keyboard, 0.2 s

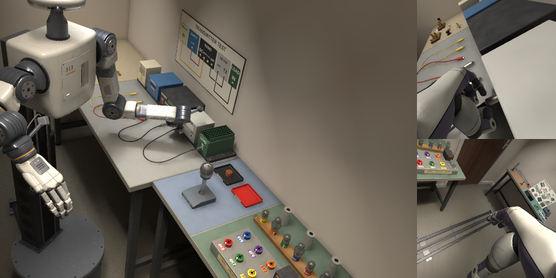R -279 834 788, 0 100 0, 91 0 -41, 96, tips 15 -12 123, 21 106 124, 4 106 125, -13 107 122, -28 104 102. L 51 1229 1754, 16 97 18, 53 7 -85, 12, tips 15 -28 106, 17 -66 109, 7 -43 68, -10 -41 59, -22 -40 54. Base. Camera 1270, 10 58 81, 99 -17 0

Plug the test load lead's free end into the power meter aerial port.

L> a4 f1 s4 x2 thumb 0 -2 0 middle 0 0 3 ring 1 2 5 little 0 -1 -1
